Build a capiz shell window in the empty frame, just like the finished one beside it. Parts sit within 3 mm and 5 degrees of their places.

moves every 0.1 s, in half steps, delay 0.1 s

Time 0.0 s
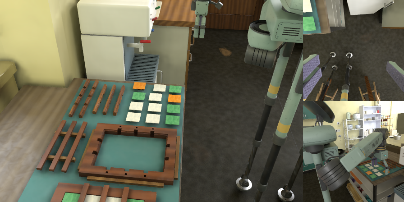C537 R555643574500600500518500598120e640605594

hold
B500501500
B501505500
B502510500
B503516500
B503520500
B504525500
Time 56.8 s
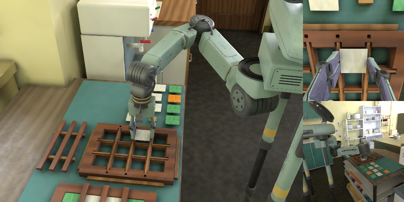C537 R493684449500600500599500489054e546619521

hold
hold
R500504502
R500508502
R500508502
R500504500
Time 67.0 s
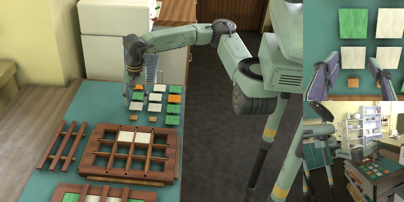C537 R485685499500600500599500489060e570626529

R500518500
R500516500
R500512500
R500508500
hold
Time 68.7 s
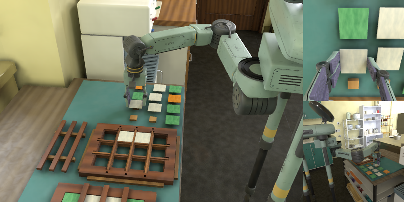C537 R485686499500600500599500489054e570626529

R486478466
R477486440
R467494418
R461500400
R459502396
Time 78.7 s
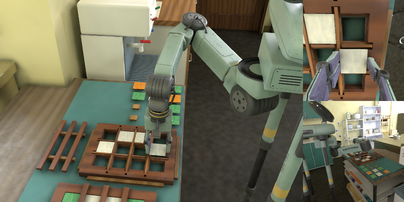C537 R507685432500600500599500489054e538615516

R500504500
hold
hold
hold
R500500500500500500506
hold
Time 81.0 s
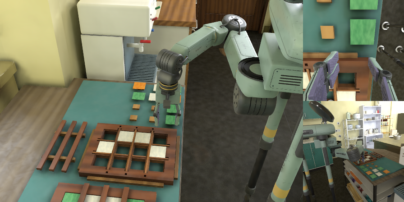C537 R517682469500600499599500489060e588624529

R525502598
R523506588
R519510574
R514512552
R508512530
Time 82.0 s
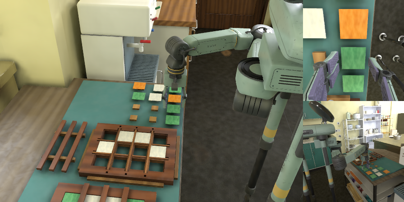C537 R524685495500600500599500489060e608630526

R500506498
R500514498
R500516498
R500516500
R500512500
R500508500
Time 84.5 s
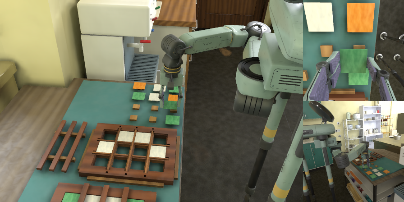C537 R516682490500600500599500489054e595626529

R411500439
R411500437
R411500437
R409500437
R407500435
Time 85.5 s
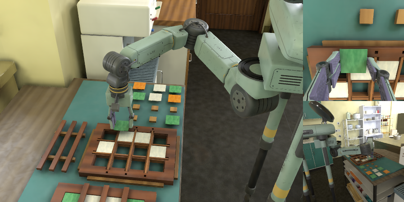C537 R472682458501600500599499489054e539622518

R464510476
R482508488
R494504498
R498502502
hold
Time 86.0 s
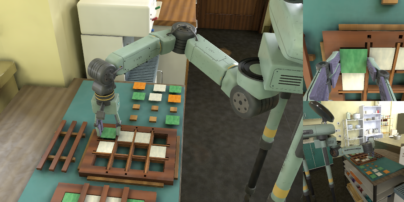C537 R462684452500600500599500489054e529623513

R500500500
hold
R500500500
R500504500
R500508500
R500508500
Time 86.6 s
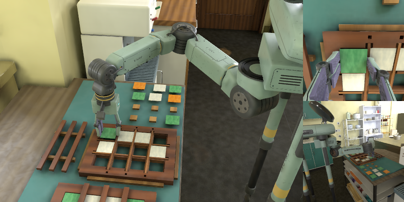C537 R462685452500600500599500489054e529623513

R500506500
hold
hold
hold
R500500500500500500506
hold
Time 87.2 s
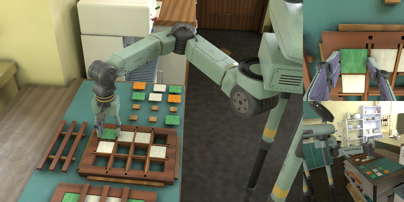C537 R462686452500600500599500489054e529624513

hold
hold
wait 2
R500496500
R500492502
R502486508
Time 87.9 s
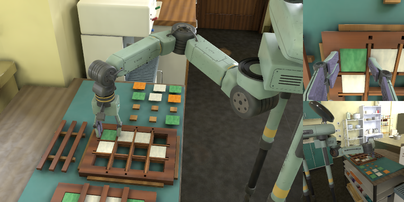C537 R462685452500600500599500489060e530623513

R508484520e516498510
R518486544e534502522
R525490568
R531496586
R537498596
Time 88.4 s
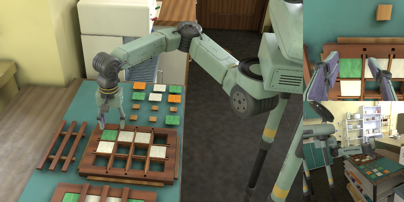C537 R467682464500600500599500489060e540623520

R539500600
R539500602
R537500602
R537500602
R539502604
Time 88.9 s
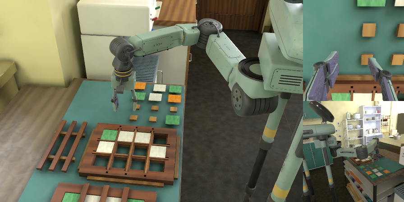C537 R477682490500600500599500489060e562625528

R537502598
R535506592
R529510580
R520512552
R512512530
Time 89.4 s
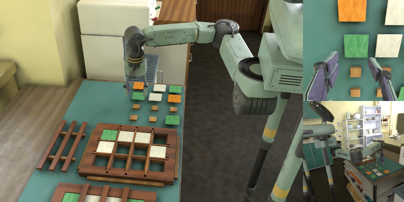C537 R485683513500600499599500489060e574627530

R504510512
R502508506
R500504500
hold
hold
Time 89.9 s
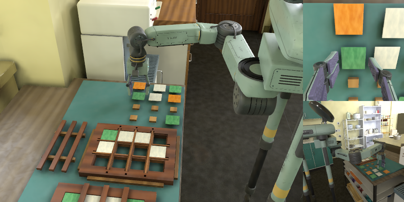C537 R487685517500600500599500489060e576628530

R500500500
hold
R500506500
R500512500
R500518500
R500518500
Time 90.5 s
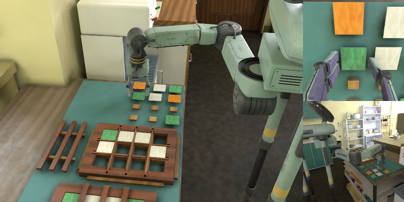C537 R487687517500600500599500489060e576628530

R500512500
R500506500
hold
R500502500
R500502500500502500492
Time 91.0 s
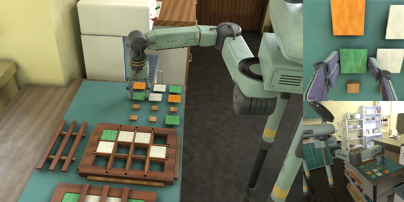C537 R487689517500600500599500489060e576630530

hold
R500500500500500500500
hold
R500500500500500500497
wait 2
R500494500
R500486500
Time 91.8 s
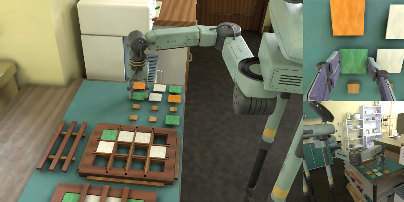C537 R487690517500600500599500488054e576630530

R500476500
R498472496
R496474486
R490478470
R483484442
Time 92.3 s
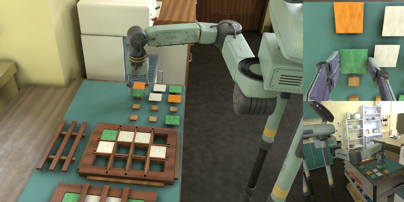C537 R486684516500600500599500488054e576627530

R477492418
R473498402e446502494
R469500396e436498489
R469502392e432492485
R469502392e428492481
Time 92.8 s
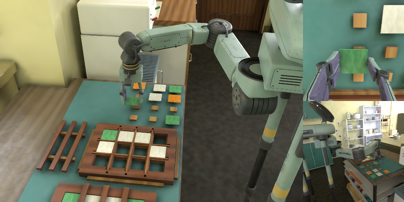C537 R480682495500600500599500488054e564625528

R469500392e424498477
R469500396
R469500396
R469500394
R469500394500498502500
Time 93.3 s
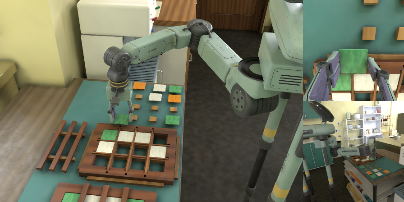C537 R471682463500600500599500488054e539623519

R469500394
R469500394
R471500396
R471502400
R473506408
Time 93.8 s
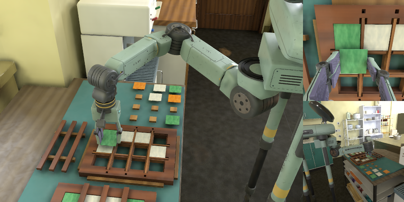C537 R464682438500600501599500489054e522621507

R481508430
R488510456
R494508478
R498506492
hold
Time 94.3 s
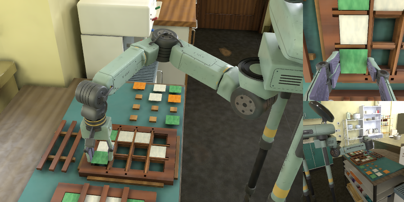C537 R459684421500600501599500489054e511622495

hold
hold
hold
R500504500
R500506500
R500506500
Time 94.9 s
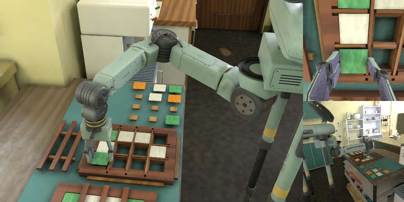C537 R459685421499600500599501489054e511622495

R500504500
hold
hold
R500500500500500498506
hold
hold
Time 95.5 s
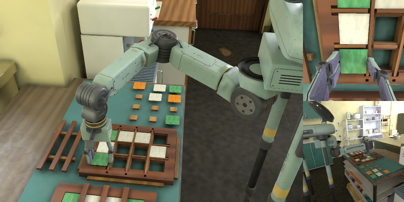C537 R459686421500600500599500489055e511623495

hold
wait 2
R500496500
R500492502
R506486508
R512484516
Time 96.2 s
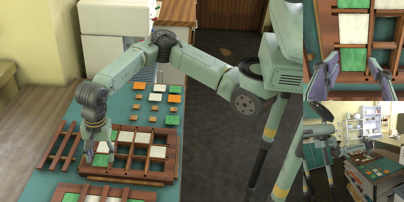C537 R459685421500600500599500489060e511622495

R528486536
R542490554
R553494572
R559498583
R561500587
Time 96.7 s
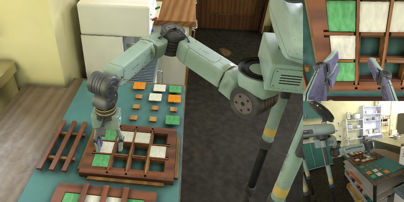C537 R469682435500600500599500489060e525620509

R561500587
R563500587
R563502585
R563500587e604514547
R561500587
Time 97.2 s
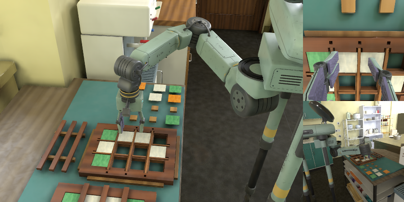C537 R484682456500600500599500489060e546621522

R563500587
R563500587
R561500587
R563500589
R563500587
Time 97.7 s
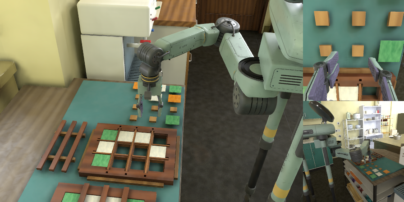C537 R501682479500600500599500489060e576625530

R561500585
R563502587
R561502585
R555506576
R545508564
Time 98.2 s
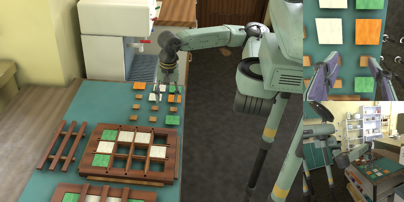C537 R519682504500600500599500489060e608630526

R534512546
R520512526
R508512510
R500508502
R498504500
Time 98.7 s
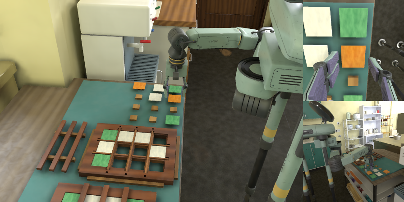C537 R526685512500600500599500489060e615632524

hold
hold
R500506500
R500514502
R500518502498502500500
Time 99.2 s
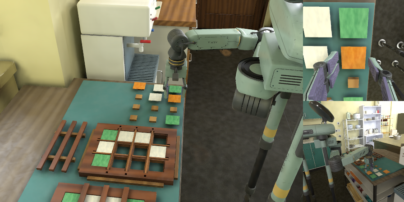C537 R525686513500600501599500489060e615632524

R500516500
R502512500500500500500
R502508500
hold
hold
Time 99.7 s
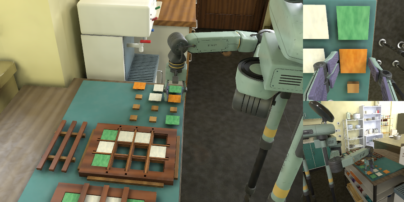C537 R526690513500600500599500489060e615634524

R500500500500500500492
hold
hold
hold
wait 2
R500494500500500500497
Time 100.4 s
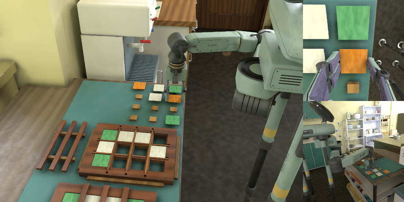C537 R526690513500600500599500489054e615634524

R500486500
R500478500
R498474498
R494474486
R486476470e480494508
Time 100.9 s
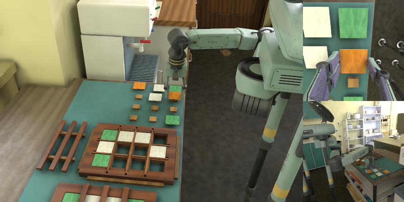C537 R525685512500600500599500489054e615632524

R476486446e464496514
R469494426e446486516
R461500410e432484519
R457500402
R457500400
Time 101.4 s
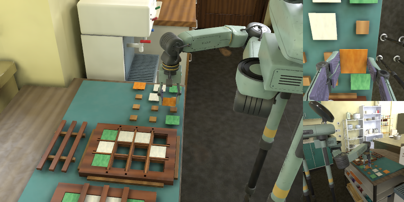C537 R516682492500600500599500489054e598628528

R457500400
R457500400
R457500398
R457500400
R455500398
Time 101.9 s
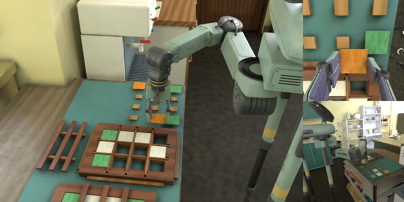C537 R505682464501600500599499489054e568622528

R457500402
R457500402
R459504406
R465506416
R473508436
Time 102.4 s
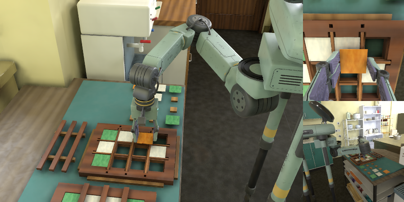C537 R495683441501600500599499489054e543618520

R480508458
R490508480
R496506494
hold
hold
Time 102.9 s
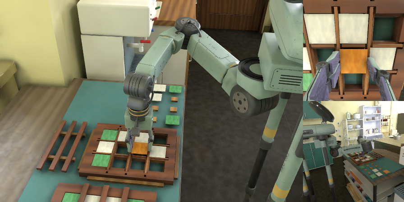C537 R491685433500600500599500489054e532618514

hold
R500502500
R500506500
R500508500
hold
hold
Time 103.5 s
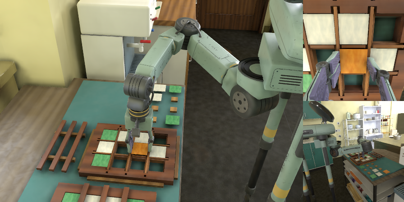C537 R491686433500600500599500489054e532619514

R500500500
hold
hold
R500500500500500500506
hold
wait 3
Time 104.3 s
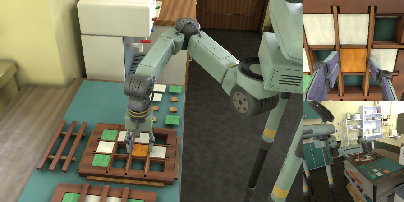C537 R491686433500600500599500489060e532619514

hold
R500496500
R500490502
R502486510
R504484524
R510486550
